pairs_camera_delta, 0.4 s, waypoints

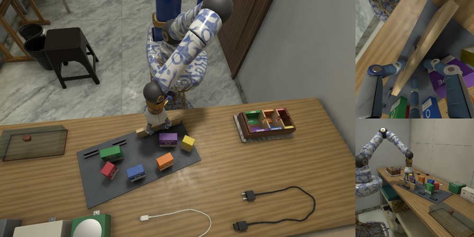R -95 36 852, -6 49 87, 41 81 -43, 44, tips 0 -30 146, 26 15 146, -26 15 146. Base. Camera 1610, 6 -50 -87

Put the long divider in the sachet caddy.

position x=+0 y=+0 z=+0 rotation rx=-0.1 ry=+0.1 rz=+0.0 grip=-9 thumb thumb_x=+0 thumb_y=+5 thumb_z=+0 index index_x=-4 index_y=-2 index_z=+0 middle middle_x=+4 middle_y=-2 middle_z=+0 | base forward=+0 left=+0 turn_left=+0.0
